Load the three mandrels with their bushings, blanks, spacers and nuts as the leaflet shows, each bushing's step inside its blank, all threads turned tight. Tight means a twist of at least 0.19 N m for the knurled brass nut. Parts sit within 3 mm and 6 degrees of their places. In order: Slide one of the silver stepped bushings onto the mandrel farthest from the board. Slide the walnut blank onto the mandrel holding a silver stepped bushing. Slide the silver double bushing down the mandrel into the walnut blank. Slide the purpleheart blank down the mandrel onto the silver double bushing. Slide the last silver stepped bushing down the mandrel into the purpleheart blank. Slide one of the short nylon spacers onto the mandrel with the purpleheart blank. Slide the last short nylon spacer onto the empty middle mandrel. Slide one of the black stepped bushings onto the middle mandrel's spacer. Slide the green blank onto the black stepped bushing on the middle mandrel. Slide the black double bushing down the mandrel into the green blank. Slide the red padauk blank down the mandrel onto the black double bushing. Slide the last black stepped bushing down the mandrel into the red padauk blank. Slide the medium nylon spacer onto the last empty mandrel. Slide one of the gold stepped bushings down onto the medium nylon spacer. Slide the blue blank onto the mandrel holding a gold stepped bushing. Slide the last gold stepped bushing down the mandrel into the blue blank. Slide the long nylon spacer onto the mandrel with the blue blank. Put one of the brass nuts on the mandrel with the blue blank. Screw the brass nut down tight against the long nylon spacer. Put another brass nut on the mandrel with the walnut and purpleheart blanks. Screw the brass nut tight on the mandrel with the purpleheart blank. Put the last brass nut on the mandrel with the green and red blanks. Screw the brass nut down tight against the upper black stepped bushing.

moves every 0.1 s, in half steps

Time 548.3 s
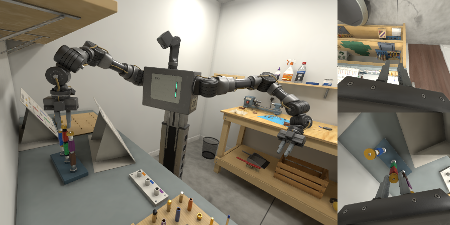C516 R393574405500600500597500523024e395492466 L656595428445574461551493414022e654507498

R498502499500618500500e499500502
R498502499500578500500
R498502499500534500500
hold
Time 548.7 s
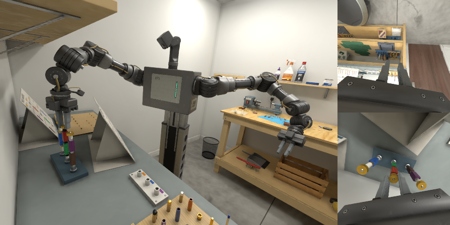C516 R393574405500600500597500478024e395493466 L656595428445574461551493414022e654508498

hold
R498502499500452500510
R498502499499406502508
R498502499499378502500
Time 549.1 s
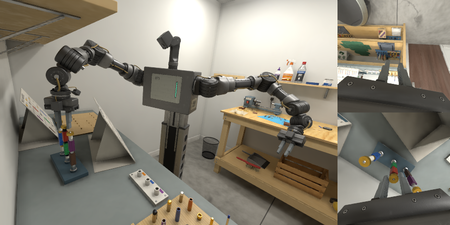C516 R393574405500600500599500516032e396491466 L656595428445574461551493414022e654508498

R498500499500376500500
R500498500500376500500e506488500
R500498500500376500500e500500500
R500498500500376500500e498504499
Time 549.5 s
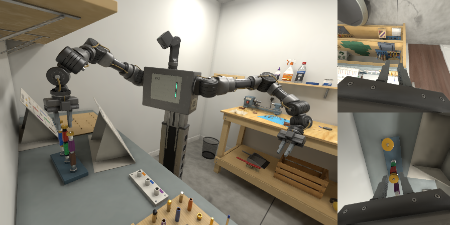C516 R393574405500600500554500584032e397489467 L656595428445574461551493414022e654508498

R498500499500376500500
R500502500500376500500e502498501
R500500500499376502500e497502503
R500498500499376502500e496506500
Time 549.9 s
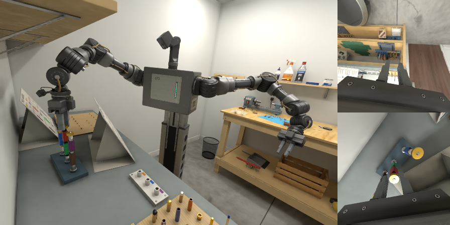C516 R393574405500600500473500596032e397489467 L656595428445574461551493414022e654508498

R499498502500376500500e498502499
R499500502500376500500
R499502502500376500500e503496499
R500500500500376500500e501502498
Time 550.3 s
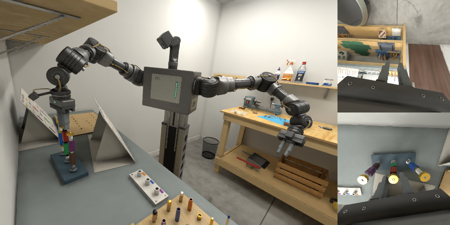C516 R393574405500600500411500545032e397488467 L656595428445574461551493414022e654508498

R500500500500376500500e499506497
R498500499500376500500e498504499
R500500500500376500500e500500500
R500500500500376500500e502498501
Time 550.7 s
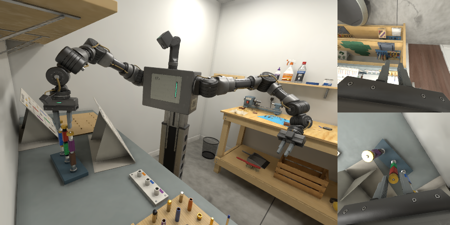C516 R393574405500600500407500464032e397489467 L656595428445574461551493414022e654507498

R500500500500376500500e502498501
R500500500500376500500e500500500
R500498500500376500500e500498500
R499500502500376500500e500498500
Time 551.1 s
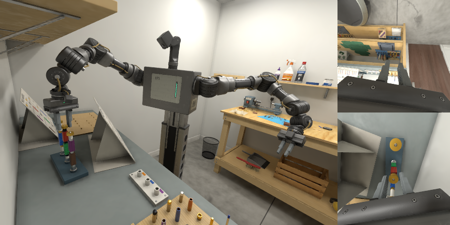C516 R393574405500600500455500411032e397489467 L656595428445574461551493414022e654507498

R499500502500392500484
R500500500500470500500
R500500500500556500500
R500500500500610500500
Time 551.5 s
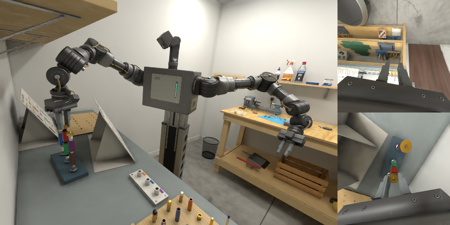C516 R393574405500600500471500404024e397489467 L656595428445574461551493414022e654508498

R500500500500624500500
R500500500500626500500e494516498
R500500500500626500500e498508499
R500500500500624500500e500502500
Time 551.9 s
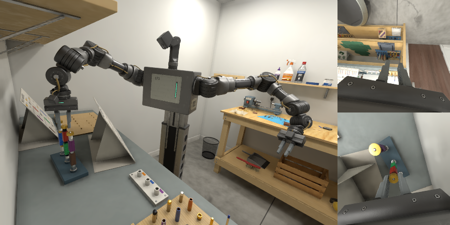C516 R393574405500600500409500458024e396492466 L656595428445574461551493414022e654508498

R500500500500622500500e497504501
R500500500500624500500e500500500
R498500499500624500500e500500500
R498500499500624500500e500500500
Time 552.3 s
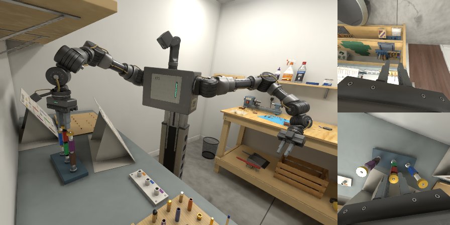C516 R393574405500600500408500539024e395493466 L656595428445574461551493414022e654508498

R498500499500624500500e499502502
R498500499500624500500e499500502
R498500499500624500500e499500502
R498500499500624500500e499498502
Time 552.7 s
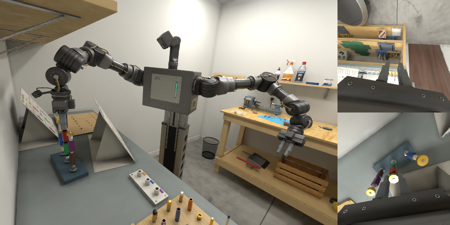C516 R393574405500600500467500595024e395493466 L656595428445574461551493414022e654507498

R498502499500624500500e500500500
R498502499500624500500e499500502
R498502499500624500500e499500502
R498502499500624500500e499500502
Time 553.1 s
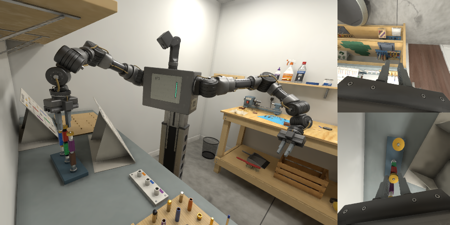C516 R393574405500600500548500588024e396493466 L656595428445574461551493414022e654508498

R498502499500624500500e499500502
R498502499500624500500e499500502
R498502499500626500500e500500500
R498502499500624500500
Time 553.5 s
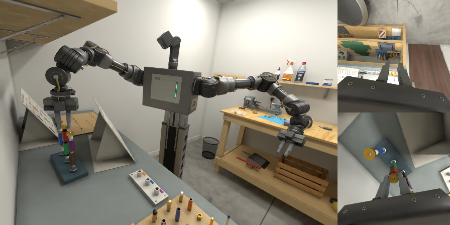C516 R393574405500600500594500533024e396492466 L656595428445574461551493414022e654508498

R500502500500618500500e497502501
R500502500500578500500
R500502500500534500500
hold
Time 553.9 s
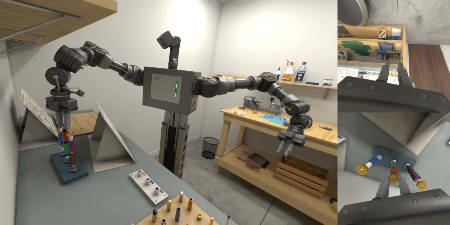C516 R393574405500600500598500478024e395493466 L656595428445574461551493414022e654508498

hold
R500502500500454500510
R500502500500406500508
R500502500500378500500
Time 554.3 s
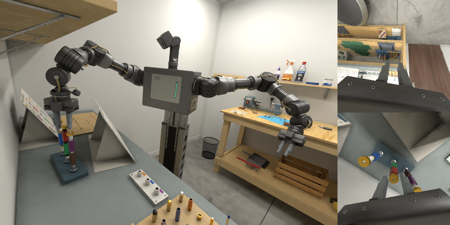C516 R393574405500600500599500516034e396492466 L656595428445574461551493414022e654508498

R500498500500376500500
R497498501499374502500e503488503
R499498502499376502500e499498502
R500500500500378500500e497502501
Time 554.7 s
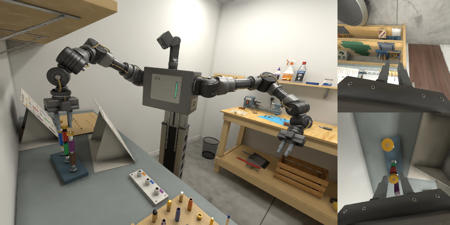C516 R393574405500600500554500584032e397489467 L656595428445574461551493414022e654508498

R498500499500376500500e500500500
R498500499500374500500e500498500
R500500500500376500500e500500500
R500498500500376500500e500500500
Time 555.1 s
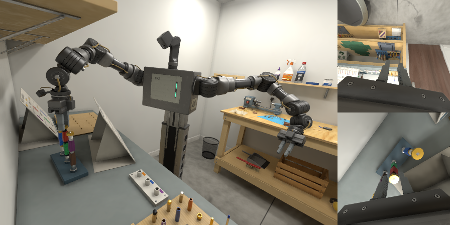C516 R393574405500600500473500596032e397489467 L656595428445574461551493414022e654507498

R500500500500376500500e500502500
R500500500500376500500e500500500
R500500500500376500500e500500500
R499500502500378500500e500500500
